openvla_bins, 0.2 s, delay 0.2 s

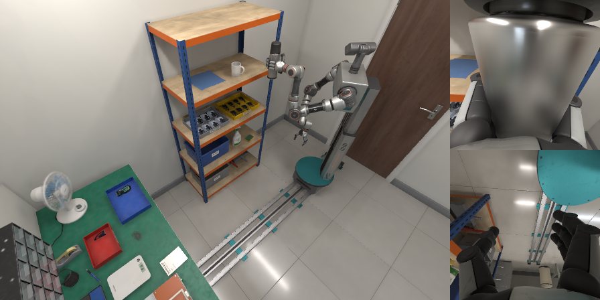R 818 -97 2336, -17 75 64, 73 53 -43, 93, tips 0 -56 145, 23 54 147, 0 55 147, -23 55 147. L 344 -686 1636, -63 -55 55, 77 -47 42, 22, tips 0 24 142, 23 -15 143, 0 -16 144, -23 -17 144. Base. Camera 2237, -2 -69 -72

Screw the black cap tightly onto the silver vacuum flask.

128 128 128 128 128 128 189 128 128 128 128 128 128 128 128 128 128 128 128 128 128 128 128 128 128 14 128 128 128 128 128 128 128 128 128 128 129 127 123 120 127
